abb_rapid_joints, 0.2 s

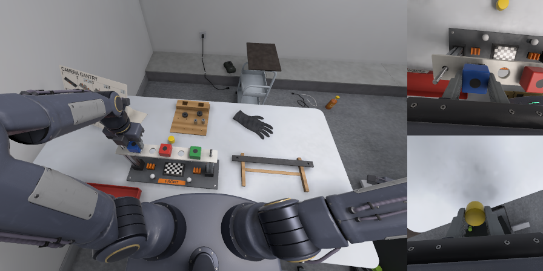R joints 75 30 -1 90 -6 40 -139, 169 -650 94, 0 -1 -100, 93 -38 1, 32. L joints -62 14 -72 123 -8 49 -9, 336 261 245, 0 0 -100, -9 -100 0, 41. Torso joints 538. Base. Head 0 58. Camera 40 -1 787, 53 0 -85, 0 -100 0
T_ROB_R: MoveAbsJ [75.2,30.2,-1.0,90.3,-6.5,39.7,-139.4], vmax, fine, tool0;
T_ROB_R: g_MoveTo 32.0;
T_ROB_L: MoveAbsJ [-62.3,14.2,-72.4,123.3,-8.4,49.2,-9.4], vmax, fine, tool0;
T_ROB_L: g_MoveTo 41.2;
Set_torso [537.6];
Set_base [0.0,0.0,0.0];
Set_head [0.1,57.9];

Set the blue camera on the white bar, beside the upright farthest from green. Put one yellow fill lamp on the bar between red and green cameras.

T_ROB_R: g_MoveTo 20.1;
T_ROB_L: MoveAbsJ [-60.6,15.0,-71.4,123.8,-7.5,47.8,-10.3], vmax, fine, tool0;
T_ROB_L: g_MoveTo 28.1;
Set_base [-0.1,-0.1,0.0];
Set_head [0.1,57.8];
